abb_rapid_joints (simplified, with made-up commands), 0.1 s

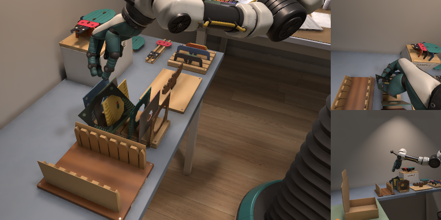R joints 37 22 68 -5 -77 84, 607 -485 198, 41 18 -89, 12 -98 -14, 14, tips 15 32 124, 23 61 125, 6 62 125, -10 40 66, -22 40 58. Torso joints 444. Base. Camera 847 -7 540, -51 -56 -65, -76 65 4
MoveAbsJ [37.2,22.2,68.3,-5.0,-77.4,83.8], v10, fine, tool0;
g_MoveTo 14.4;
Set_thumb [15.1,32.2,124.3];
Set_index [23.5,61.3,125.2];
Set_middle [6.3,61.9,125.0];
Set_ring [-9.8,40.3,66.0];
Set_little [-21.6,40.1,58.2];
Set_torso [444.1];
Set_base [0.0,0.0,0.0];

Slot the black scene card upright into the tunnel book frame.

MoveAbsJ [47.0,22.4,52.1,-5.9,-82.0,87.8], v800, fine, tool0;
g_MoveTo 14.8;
Set_thumb [15.1,31.9,124.9];
Set_index [24.0,62.0,124.7];
Set_middle [6.3,62.1,125.0];
Set_ring [-9.8,40.5,66.4];
Set_little [-21.7,39.1,59.1];
Set_base [0.0,0.1,0.0];
